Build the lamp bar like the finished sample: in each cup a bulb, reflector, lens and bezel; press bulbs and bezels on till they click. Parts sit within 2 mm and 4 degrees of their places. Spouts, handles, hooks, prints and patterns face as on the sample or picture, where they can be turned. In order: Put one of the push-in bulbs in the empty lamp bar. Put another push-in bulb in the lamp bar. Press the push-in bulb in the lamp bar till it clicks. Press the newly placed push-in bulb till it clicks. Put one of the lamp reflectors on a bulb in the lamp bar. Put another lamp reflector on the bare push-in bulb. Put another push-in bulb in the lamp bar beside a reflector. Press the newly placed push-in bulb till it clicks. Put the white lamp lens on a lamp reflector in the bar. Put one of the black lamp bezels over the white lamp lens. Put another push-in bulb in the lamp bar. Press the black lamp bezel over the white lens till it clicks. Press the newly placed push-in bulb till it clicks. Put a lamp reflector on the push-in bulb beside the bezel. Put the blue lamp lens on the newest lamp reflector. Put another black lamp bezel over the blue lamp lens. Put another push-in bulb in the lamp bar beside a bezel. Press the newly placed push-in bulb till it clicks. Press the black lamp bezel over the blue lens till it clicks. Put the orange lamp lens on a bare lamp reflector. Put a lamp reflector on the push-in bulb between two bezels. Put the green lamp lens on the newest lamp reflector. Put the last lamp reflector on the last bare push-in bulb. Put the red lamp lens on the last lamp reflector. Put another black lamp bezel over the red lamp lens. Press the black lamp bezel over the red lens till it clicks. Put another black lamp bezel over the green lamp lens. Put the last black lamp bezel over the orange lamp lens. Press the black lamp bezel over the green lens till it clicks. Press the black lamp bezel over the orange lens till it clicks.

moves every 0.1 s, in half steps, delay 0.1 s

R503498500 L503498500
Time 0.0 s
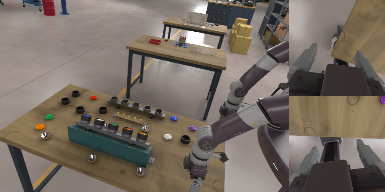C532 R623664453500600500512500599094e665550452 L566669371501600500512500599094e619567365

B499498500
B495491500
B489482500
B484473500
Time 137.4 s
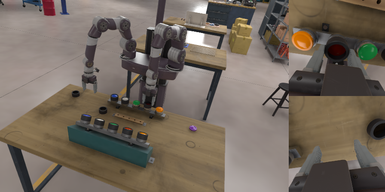C532 R419707585501600500406501535082e441585599 L533704553500600500406500534058e542578562

R395526536 L501514501500502500500
R405524535 L504506501500500500511
R429516525
R455510517 L503498500
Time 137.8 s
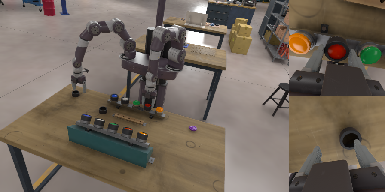C532 R398713593501600500406501535082e428594606 L533708553500600500406500535069e540581561

R479502507 L503486500
L503478500
L501480501
L501490501
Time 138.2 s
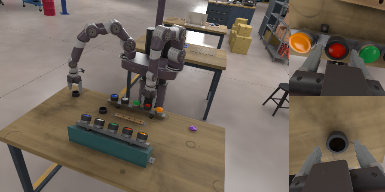C532 R391715595500600500406500535082e425597607 L533706553500600500406500534069e541579562

R501498501
hold
hold
L501498501500500500475
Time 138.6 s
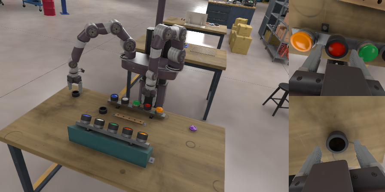C532 R391715595500600500406500535082e425597607 L533705553500600500406500535069e542578562

hold
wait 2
L503500500
L503502500
L503508500
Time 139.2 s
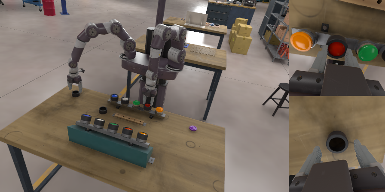C532 R391715595500600500406500535082e426597607 L533705553500600500406500534044e541578562

L503512503
L503516503
L503520503
L503522503
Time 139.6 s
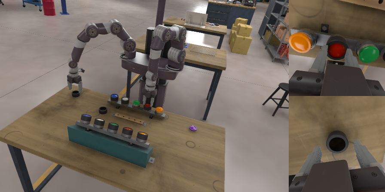C532 R391715595500600500406500535082e425597607 L533706553500600500406500535044e541580562

hold
L504514501
L504502501
L490488501
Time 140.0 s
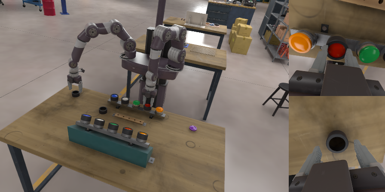C532 R392715595500600500406500535082e425598607 L533706553500600500406500535044e541580562

L469476500
L441476500
L411486498
L391496498501502501538
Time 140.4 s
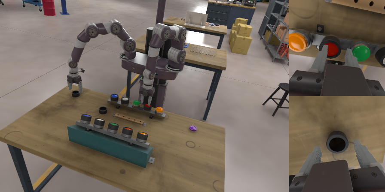C532 R392715595500600500406500535082e426597607 L526703553500600500406501535044e539578564

L384504497
L384510497
L387514497
L387516497
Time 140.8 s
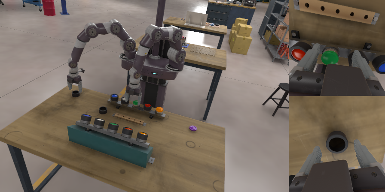C532 R391715595500600500406500535082e426597607 L503704551501600500406501535082e527583567

L387520497
L387524497
L388528495
L390528494
